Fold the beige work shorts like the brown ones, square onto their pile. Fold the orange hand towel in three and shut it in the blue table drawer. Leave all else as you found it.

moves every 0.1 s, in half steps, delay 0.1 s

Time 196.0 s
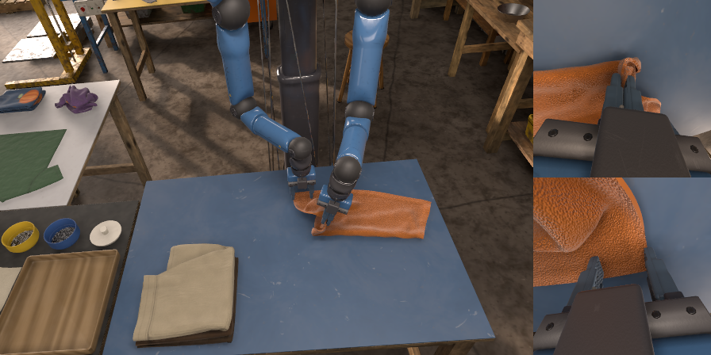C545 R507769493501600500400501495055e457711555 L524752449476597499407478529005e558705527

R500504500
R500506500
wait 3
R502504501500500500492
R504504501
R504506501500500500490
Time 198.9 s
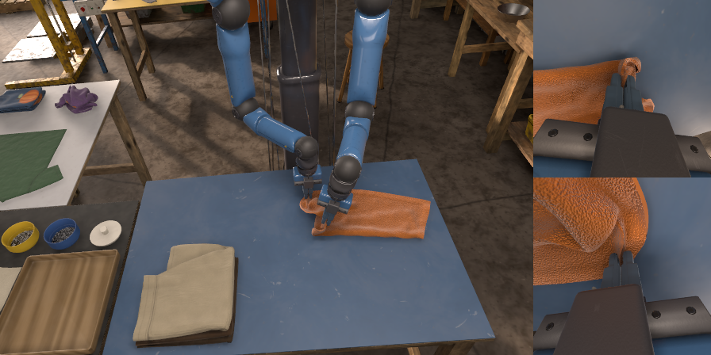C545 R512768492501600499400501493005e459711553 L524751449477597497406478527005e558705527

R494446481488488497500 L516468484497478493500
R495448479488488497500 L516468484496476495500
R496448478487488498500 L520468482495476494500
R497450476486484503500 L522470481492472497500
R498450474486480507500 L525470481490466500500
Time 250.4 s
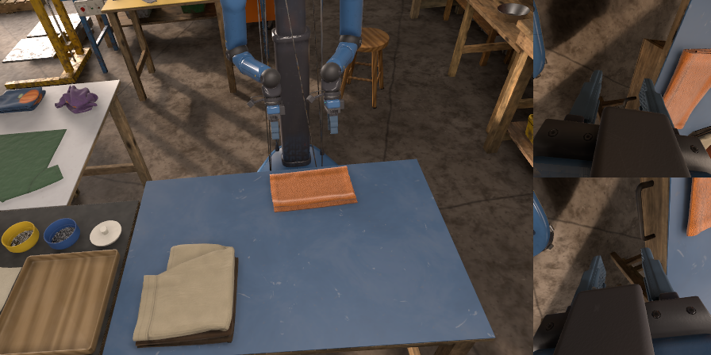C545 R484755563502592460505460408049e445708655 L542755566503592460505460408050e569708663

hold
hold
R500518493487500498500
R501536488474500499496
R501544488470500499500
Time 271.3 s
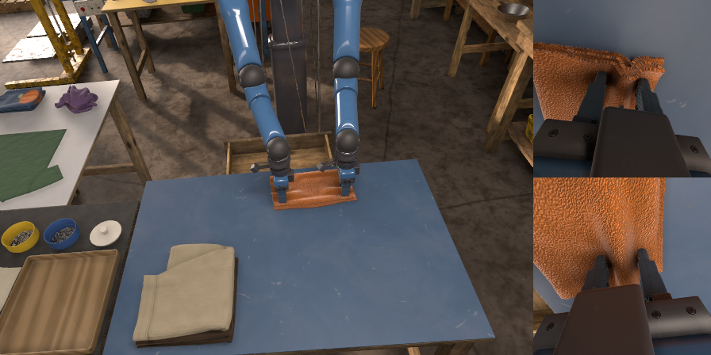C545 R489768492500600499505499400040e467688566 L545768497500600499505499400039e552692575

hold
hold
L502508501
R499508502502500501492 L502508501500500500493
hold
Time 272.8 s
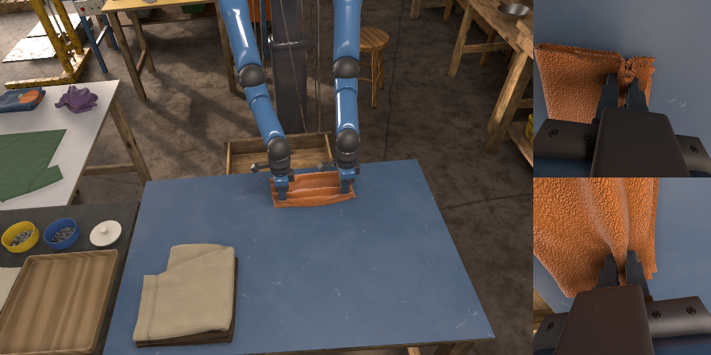C545 R489768492500600499506499400014e467688566 L545768497500600500505500400014e553692575

R499508502501500498493
hold
hold
R496500502502502501500 L498500499501500498500
R493492503 L498490499
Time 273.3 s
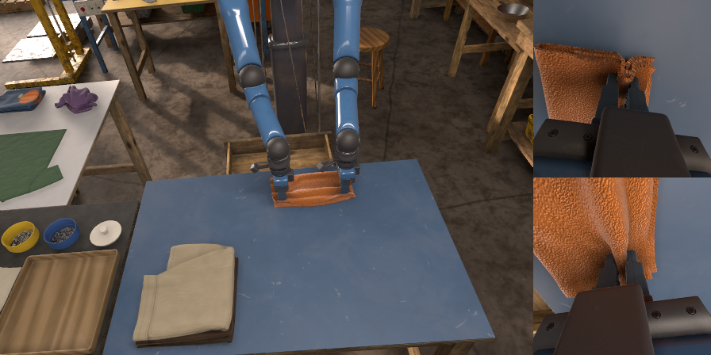C545 R489768492500600499505499400014e467688566 L545768497500600500505500400014e553692575

R493476503 L497474501
R497460505497500501500 L499458504497500501500
R499448509494500501500 L499448509496500499500
R498442513494500501500 L501442513494500498500
R497444515496500499500 L500444517494500498500
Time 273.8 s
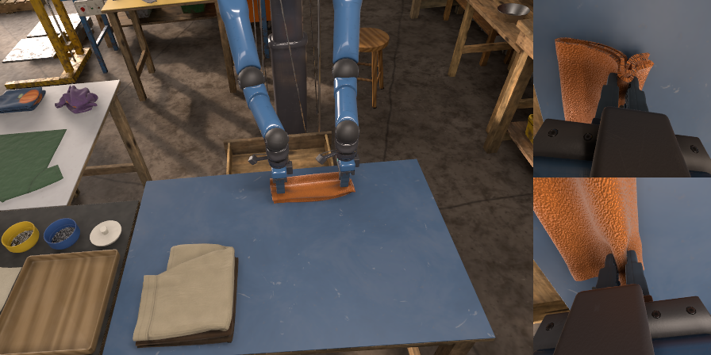C545 R488757494500600497505497400014e465693572 L544756498501600497505497400014e552696580

R498450518496500499500 L499450519496500499500
R498454521494500501500 L500454522496500499500
R499456526494500501500 L499456526494500498500
R497458532493500500500 L499458530493500500500
R498460535 L499460533494500501500
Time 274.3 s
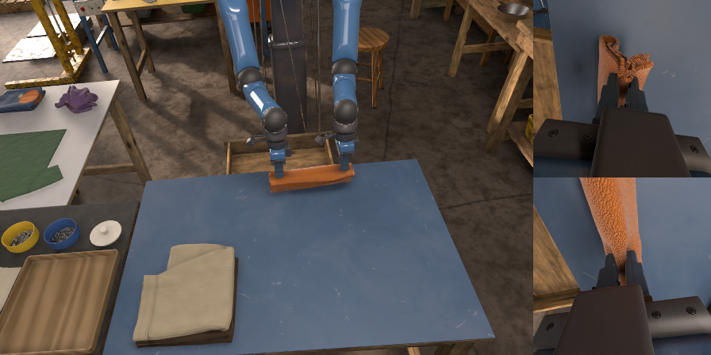C545 R488745499500600492505492400014e464698579 L544745504501600492505492400014e553700586

R499476523497500501500 L499476523
L500492507
hold
hold
hold
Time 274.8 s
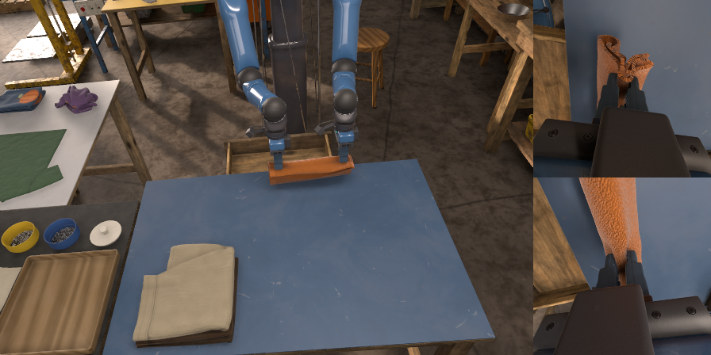C545 R488741503500600490505490401014e463700583 L544740508500600490505490401014e553702590

R499498502 L502500501498500499500
hold
hold
hold
L500500500
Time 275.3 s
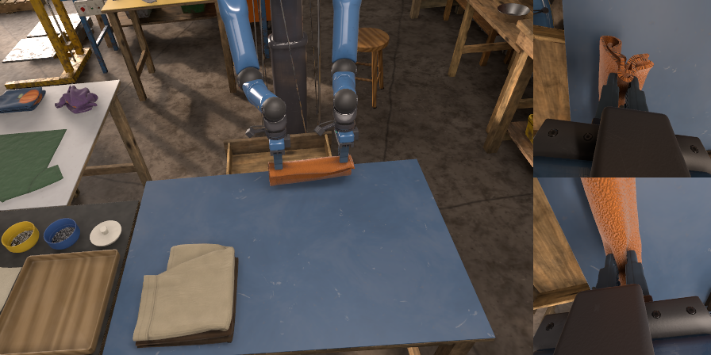C545 R488740504500600490505490401014e463700583 L544740508501599490505490401014e553702590

hold
hold
hold
hold
hold
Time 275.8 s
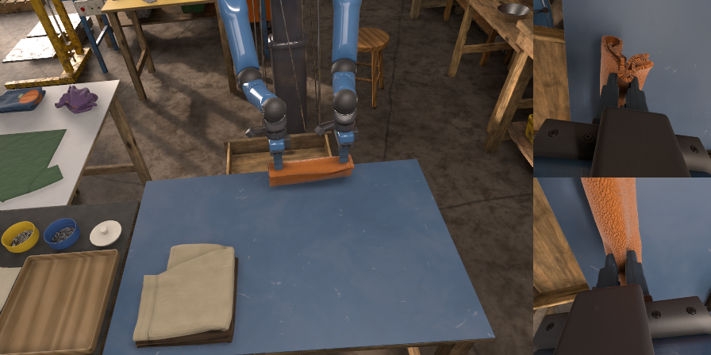C545 R487741503500600490505490401014e463700583 L544740508501599490505490401014e553702591

hold
hold
hold
hold
hold
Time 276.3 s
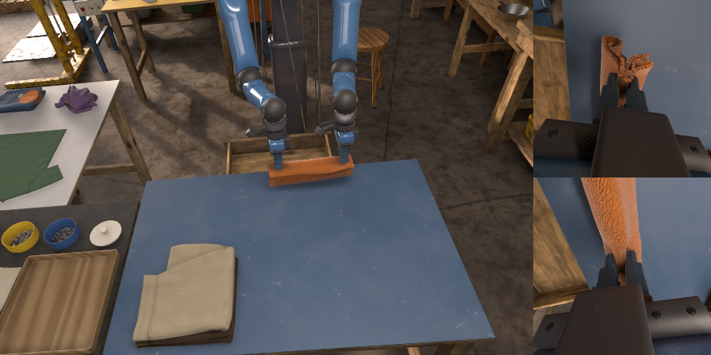C545 R487741503500600490505490401014e463700583 L544741508501599490505490401014e553702591

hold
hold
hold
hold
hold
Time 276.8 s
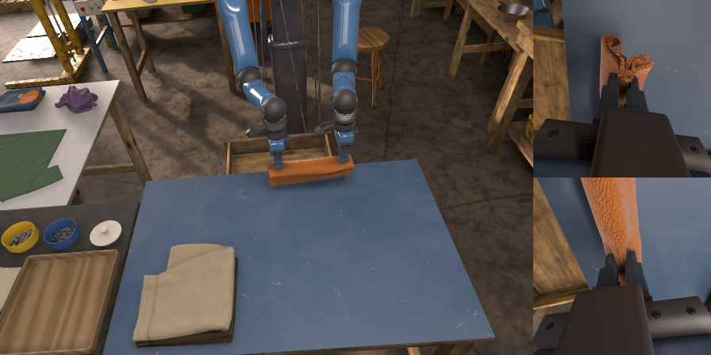C545 R487741503500600490505490401014e463700583 L544740508501599490505490401014e553702591

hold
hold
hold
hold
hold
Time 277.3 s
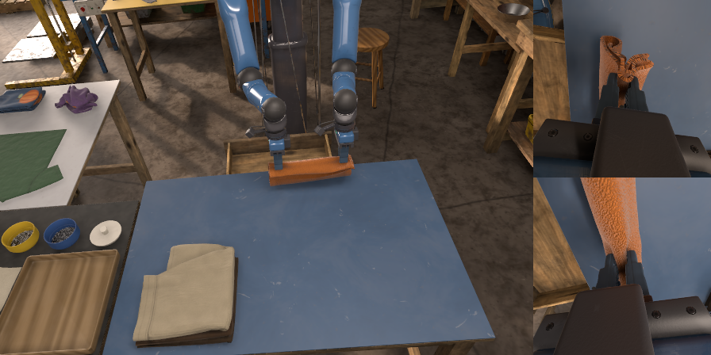C545 R487741503500600490505490401014e463700583 L544740508501599490505490401014e553702591

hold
R498498503 L499498504
R491492523497500501500 L491494523498500499500
R481488545496500499500 L482488544496500499500
R477488559496500499500 L476488556
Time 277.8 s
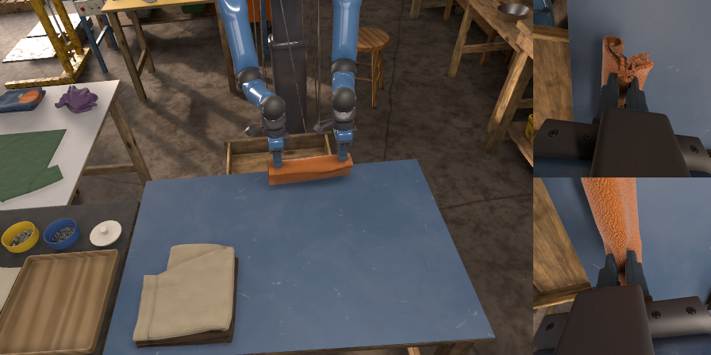C545 R486740506500599489505489401014e463701585 L543740511501599489505489401014e553703592

R474490562 L476490561496500499500
R475494565497500501500 L474496562
R475498565496500499500 L476500564497500501500
R473502569 L474502567497500501500
R470506572497500501500 L470506572496500499500
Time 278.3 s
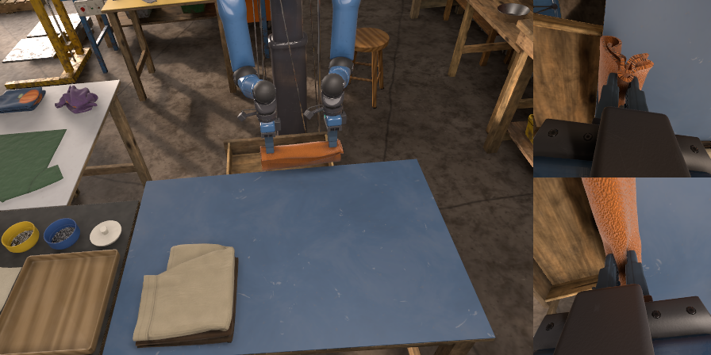C545 R479738526501599485505485401014e456709606 L535738530501599485505485401014e553709611

R467510577497500501500 L467510577
R466514581497500501500 L468514580497500501500
R470518579497500501500 L470518576497500501500
R474522574497500501500 L474522574
R478528572 L479528570
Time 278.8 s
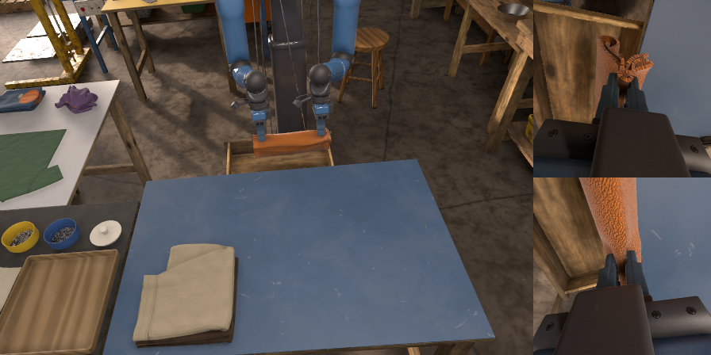C545 R470742548501599483505483402014e448710630 L527743551501598483505483402013e558711630

R482534570 L483534568
R484540569 L484540566
R485546565 L486546563
R488548557 L489548555
R493546546 L491546545
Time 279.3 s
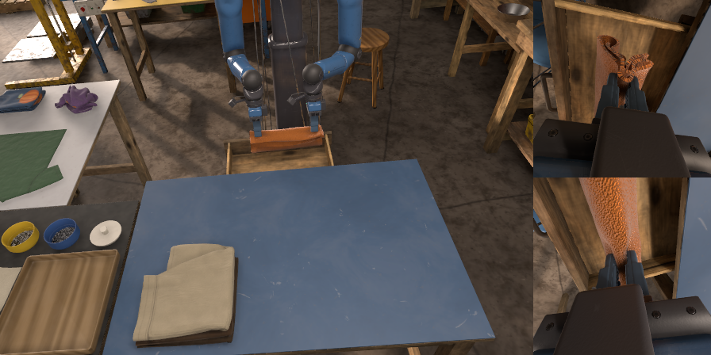C545 R466754566501598483505483402014e441706651 L523754569501598483505483402013e568709643

R495542535498500499500 L496544534497500501500
R496540527496500499500 L499540526
R500540522 L498538521497500501500
R499538519497500501500 L499538519496500499500
R498534513496500499500 L498536513
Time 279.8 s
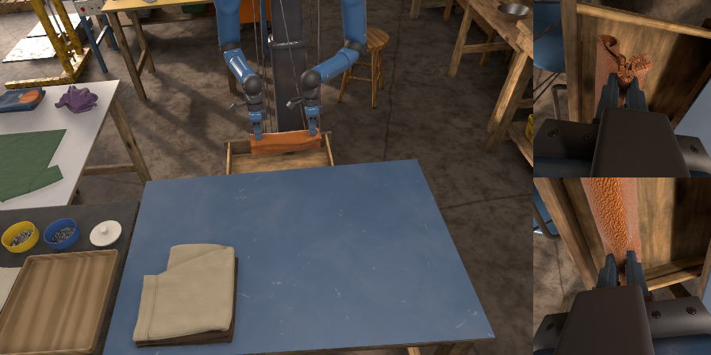C545 R465765573501598481505481402014e437703658 L522765576501598481505481402013e573708647

R500534507496500499500 L500534507496500499500
R499532497491500499500 L499532497490500500500
R502530487486500500500 L501530488486500500500
R502528479484500499500 L502528479484500499500
R502526472484500499500 L502526472484500499500
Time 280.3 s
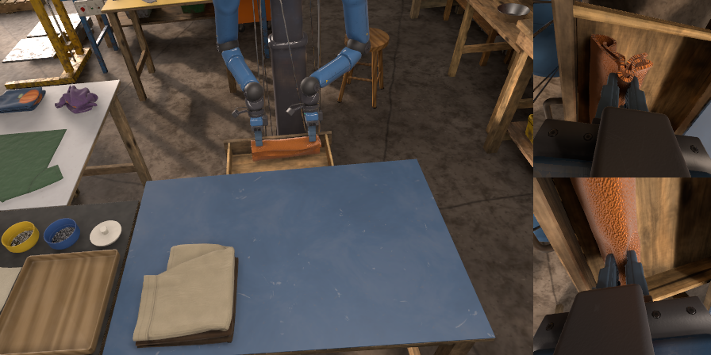C545 R466774572501596473505473404014e435701661 L522774575502596473505473404013e576707648

R501524467481500499500 L501524467483500500500
R501524462481500499500 L501522462481500499500
R503522461481500499500 L503520461481500499500
R501518460481500499500 L503520461481500499500
R501516462484500499500 L503518463484500499500
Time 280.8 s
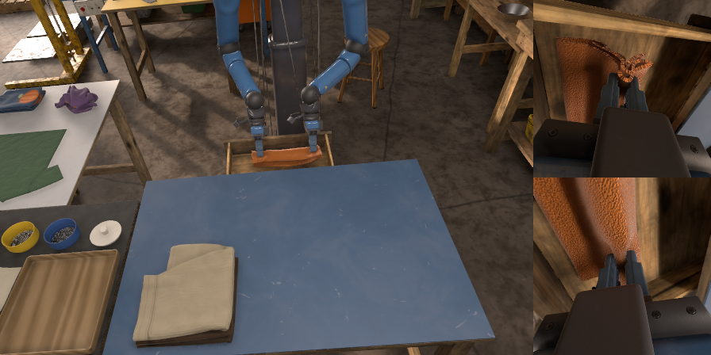C545 R466781561502590456505456410014e436703658 L523781564503590456505456410013e574708646

R502516465487500498500 L502516465487500498500
R501516470488500499500 L501514467488500499500
R501512474488500499500 L502512472488500499500
R501506484 L501506484
hold
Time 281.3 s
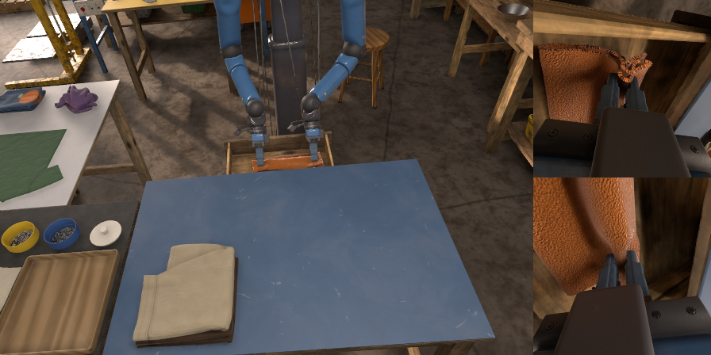C545 R466785554503585447504447415014e438705654 L523785557503585447504447415013e571708644

hold
hold
hold
R499490502487500501500 L501492503494500501500
R498482506476502500500 L499482504490500500500
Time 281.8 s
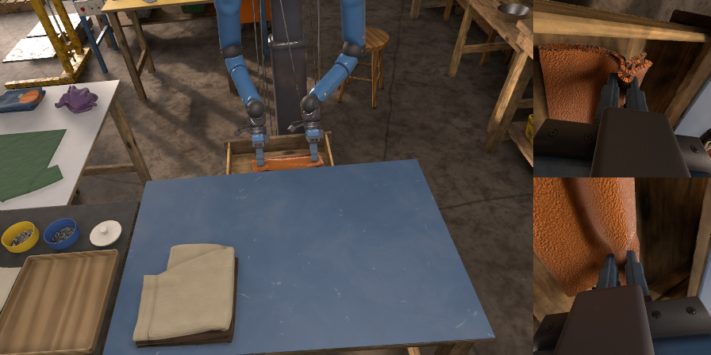C545 R466785554503584446504446416014e439705654 L523785557503585447505447416013e571709644

R497482508472500498500 L499480504490502500500
R497484508474500499500 L501484506490502500500
R498486506477500499500 L499490504491500499500
R501490503481500499500 L501494503494500498500
R502494501488500499500 L502496501
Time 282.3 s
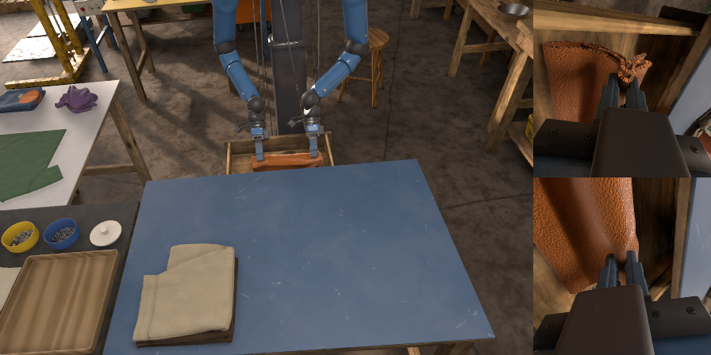C545 R466780556503569428504427431013e430701659 L523781558503580439504439421013e575707646

hold
hold
hold
L500500500
hold
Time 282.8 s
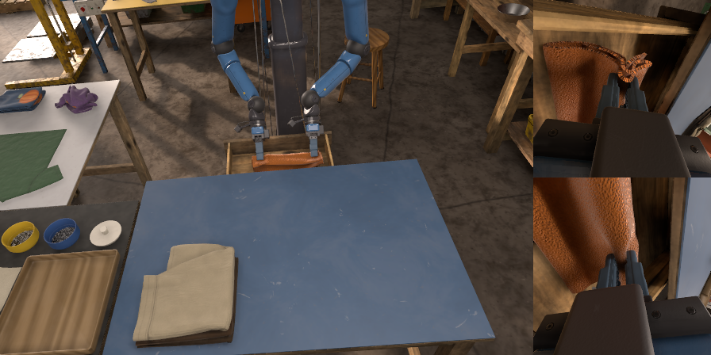C545 R466780556504568426504426433013e429701659 L523781558503579439504439421013e575707646

hold
hold
hold
hold
hold
R500506483 L502504487
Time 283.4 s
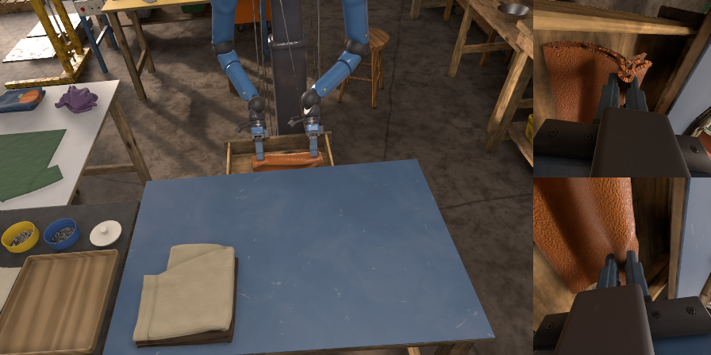C545 R466780556503568426504426433013e429701659 L523781558503579439504439421013e575707646

R500512468 L502510472497498501500
R500514471 L502512475
R500516486 L502512487
R500516500503500499500 L500514500500500500500
R499516512507500500500 L498516511503500499500
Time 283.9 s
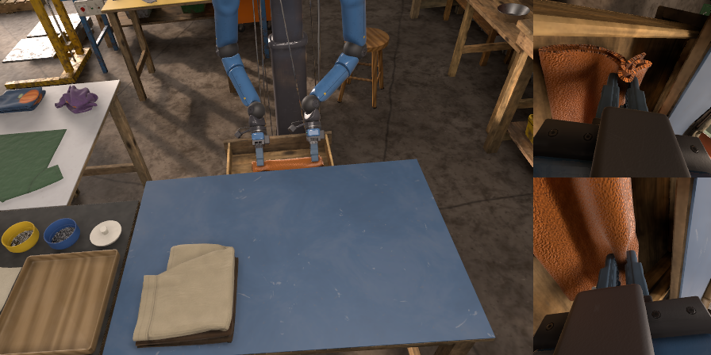C545 R466784551504568427503427432013e435703656 L523784554503579439505439421013e572708644

R498514518512500501500 L499514516507500500500
R498512518516500501500 L499512519509500501500
R499512516519500501500 L499512516509500501500
R499514512519500501500 L499514512510500500500
R499516504523500501500 L501514506514500500500
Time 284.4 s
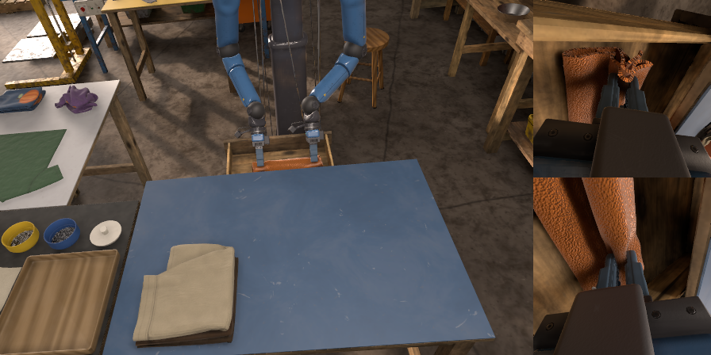C545 R466788555503578438504437422013e436704656 L523788558503583445505445417013e572708644

R500516500528500502500 L500514500519500501500
R501510498521500502500 L499510497514500500500
hold
R500502500503500499500
hold
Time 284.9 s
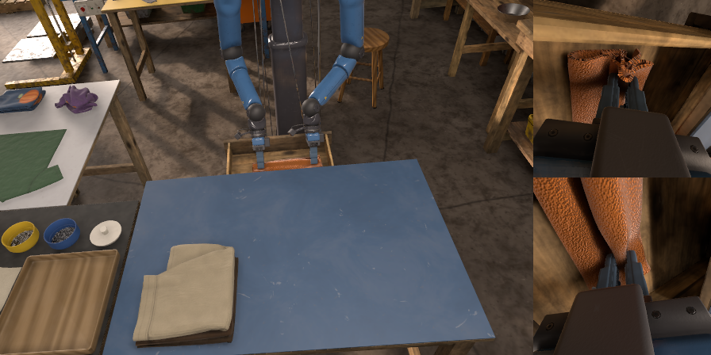C545 R466790555502586449505449414013e439705652 L523790558502588453505453412013e569709643

hold
hold
R499504504504500501500 L501504506504500501500
R500506510510500500500 L502506511509500501500
R500506514512502501500 L503506514512500501500
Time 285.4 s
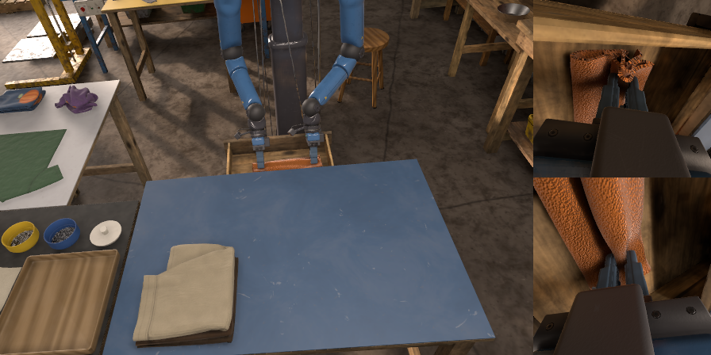C545 R466790555503587451505450413013e439705652 L523790558502589454505454411013e569709643

R498506518513502502500 L502506516513500499500
R498508521516500501500 L499506519513500499500
R499508523519500501500 L500506522514500500500
R498508525521500502500 L501506523516500501500
R496508524521500502500 L501506523516500501500
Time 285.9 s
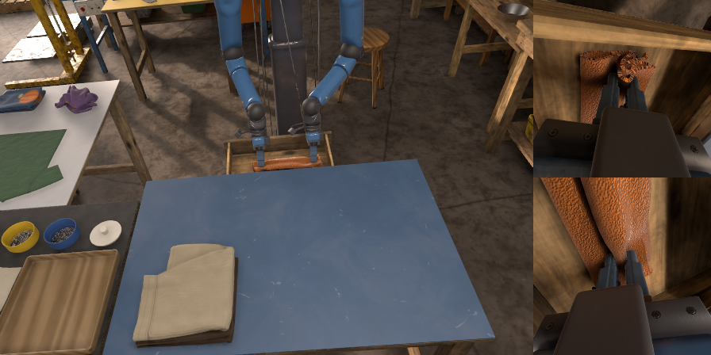C545 R466791560502592462505462408013e440706652 L522791563502593464505464407013e569709643

R496506519516500501500 L500506517512498501500
R498506513 L502506511508498498500
R497508508506502502500 L502506508506500499500
hold
hold
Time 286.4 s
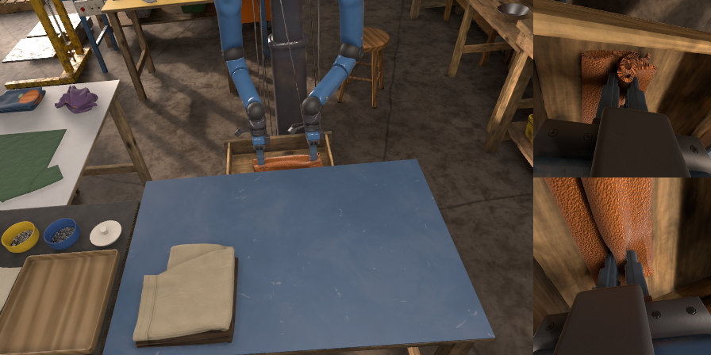C545 R466791562501595470505470405013e441706651 L522791566501595470505470405013e568709643

hold
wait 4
R498500503504500501500 L502498501
R496492502 L502490497504500498500
R497494493504500501500 L504492491
R500498483504500501500 L502496482503500499500
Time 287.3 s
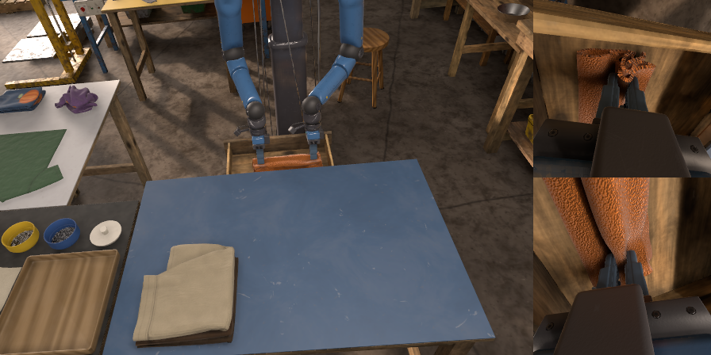C545 R466789562502596472505472404013e441706650 L523789565502596472505472404013e567709642

R499498473 L502498475503500499500
R499500470503500499500 L501498470503500499500
R500504468504500501500 L503502468503500499500
R501506470504500501500 L503506468504500501500
R503506471504500501500 L503506471504500501500
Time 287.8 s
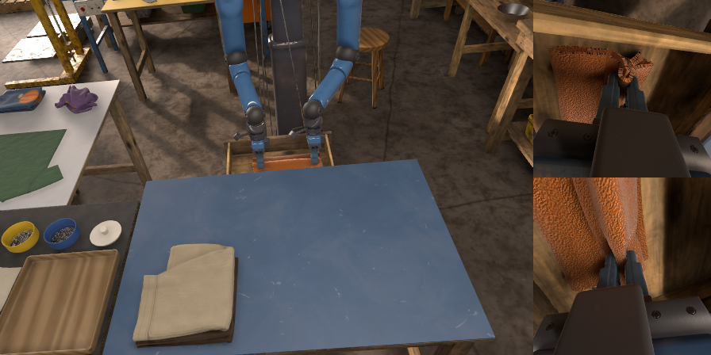C545 R466789555502597475505475403013e444708644 L523789558502597475505475403013e564710638

R502508472503500502500 L502508472503500499500
R500512476504500501500 L501512477504500498500
R501512481 L501510481504500501500
R500506490502502501500 L501508491
hold
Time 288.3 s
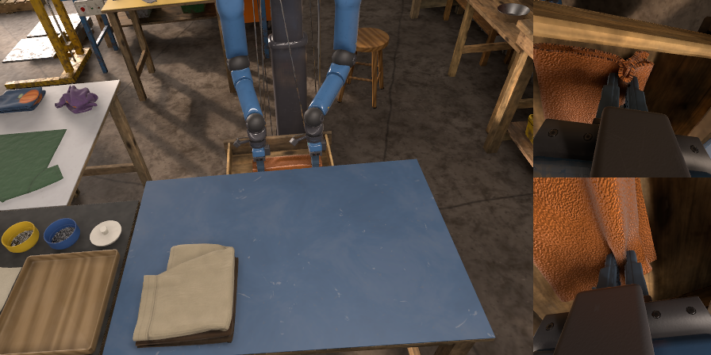C545 R466792548501598479505479402013e447710635 L523792551501598479505479402013e559711631

R500500500500500500500
hold
hold
hold
hold
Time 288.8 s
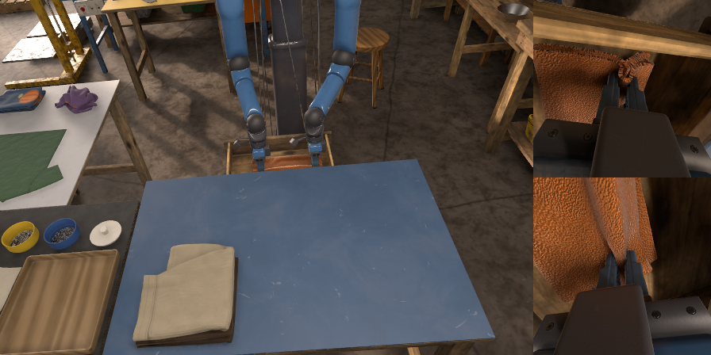C545 R467792548501598479505479402013e447710635 L523792551501598478505478403013e559711631

hold
R500502500
hold
hold
R501500503509500501500 L499504504508500498500
R500502507516500501500 L499506509517500500500
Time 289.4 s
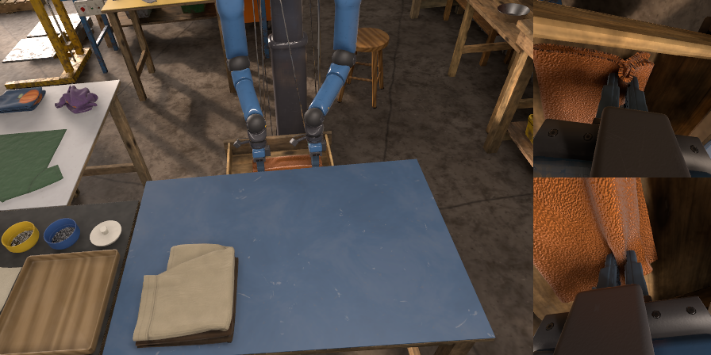C545 R467793548501598479505479402013e447710634 L523792551501598478505478402013e559711631

R499504509519500501500 L499508509521500502500
R500504507519500501500 L500508507521500502500
R500506507521500502500 L500510510520500499500
R500506507519500501500 L500510510520500499500
R500506507512500501500 L502510508
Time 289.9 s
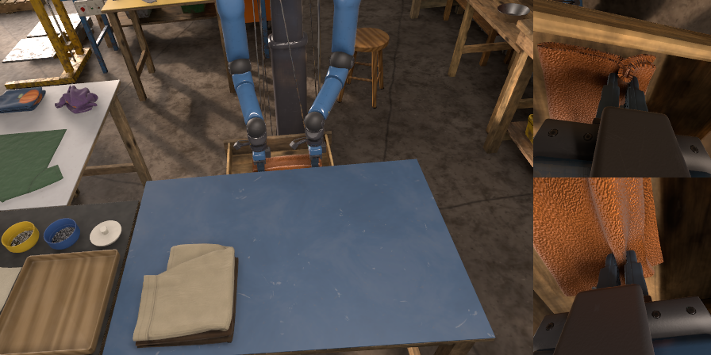C545 R467793550500600495505495400013e449711627 L523793553501600494505494400013e556711625

hold
R499504504
hold
hold
hold
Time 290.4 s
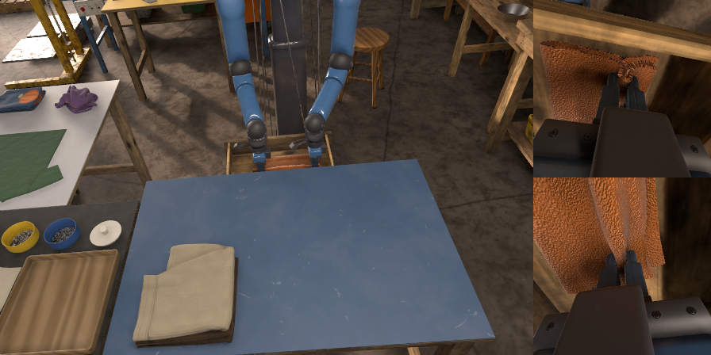C545 R467793551500600499505499400013e450711625 L523793553500600498505498400013e555710623

hold
L503506507
hold
L501506506
hold
R501504503503500499510 L502506504504500501510
R501504503503500499506 L502504504504500501506
hold
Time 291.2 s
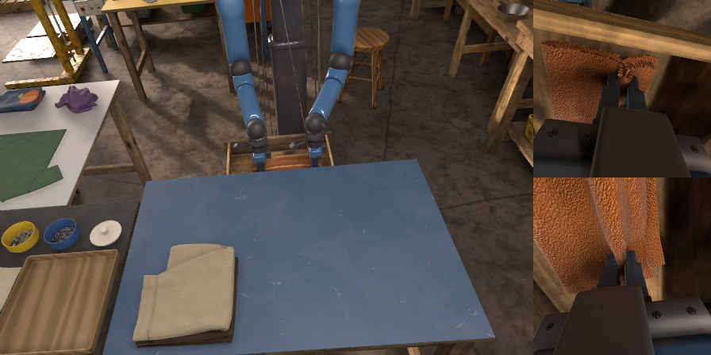C545 R467793551500600500506500400013e450711625 L523793553500600500505500400013e555710623

hold
R499504502500500500503 L502504501500500500504
L502504501
hold
hold
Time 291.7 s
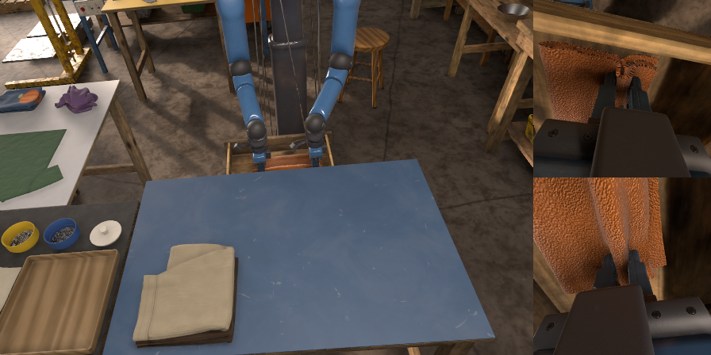C545 R467794551500600500506500400026e450711625 L523793554500600500505500400019e555710623

R500504500
L500504500
hold
hold
hold
hold
L500504500
hold
R500504500
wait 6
L500504500
hold
hold
